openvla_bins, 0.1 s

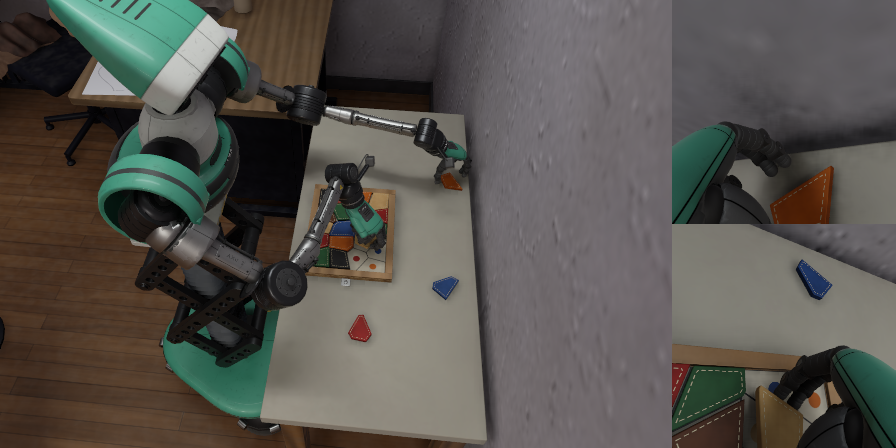R 77 32 1418, -13 52 85, 78 59 -23, 50, tips 15 14 124, 24 79 125, 7 79 125, -10 42 57, -22 42 52. L 340 -142 1574, 1 62 79, -92 32 -24, 72, tips 15 -3 124, 24 -90 126, 7 -90 125, -10 -40 66, -21 -39 59. Base. Camera 1196, 0 -61 -79

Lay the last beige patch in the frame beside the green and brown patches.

128 130 131 128 129 128 95 128 128 128 128 128 128 128 128 128 128 128 128 128 128 128 128 128 128 128 128 128 165 128 128 128 128 128 128 128 128 128 128 128 128 128 128 128 128 128 128
